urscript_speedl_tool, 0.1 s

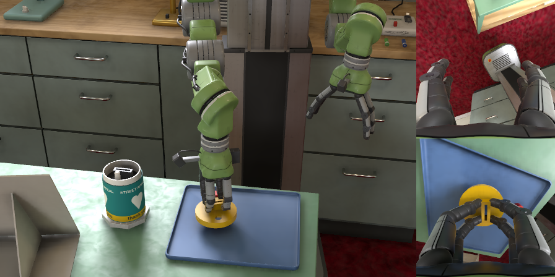R 8 812 1072, 0 100 0, -19 0 98, 10, tips 18 -12 146, 18 14 146, -18 13 146, -18 -13 146. L 319 730 1290, -14 99 -3, -85 -10 52, 126, tips 18 74 147, 18 -74 147, -18 -74 147, -18 74 147. Base. Camera 867, -1 52 86, 100 1 0

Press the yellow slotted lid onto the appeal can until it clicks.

speedl(in_tool([0.096, 0.037, -0.206, 0.02, 0.00, 0.26]), a=5) # right
rq_move(255) # right
set_thumb([0.000, 0.000, 0.000]) # right
set_index([0.000, 0.000, 0.000]) # right
set_middle([0.000, 0.000, 0.000]) # right
set_ring([0.000, 0.000, 0.000]) # right
speedl(in_tool([0.000, 0.000, 0.000, 0.00, 0.00, 0.00]), a=5) # left
rq_move(0) # left
set_thumb([0.000, 0.000, 0.000]) # left
set_index([0.000, 0.000, 0.000]) # left
set_middle([0.000, 0.000, 0.000]) # left
set_ring([0.000, 0.000, 0.000]) # left
set_base([0.000, 0.000, 0.00])
